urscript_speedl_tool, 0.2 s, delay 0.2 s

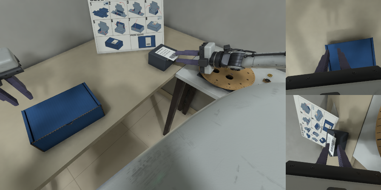R 181 419 605, -72 34 61, 26 94 -22, 30. L -383 345 276, -15 97 20, 79 0 61, 30. Base. Head -38 50. Camera 1300, 0 77 64, 100 0 0

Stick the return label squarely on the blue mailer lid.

speedl(in_tool([0.000, 0.000, 0.000, 0.00, 0.00, 0.00]), a=5) # right
rq_move(195) # right
speedl(in_tool([0.000, 0.000, 0.000, 0.00, 0.00, 0.00]), a=5) # left
rq_move(195) # left
set_base([0.000, 0.000, 0.00])
set_head([0.00, 0.00])
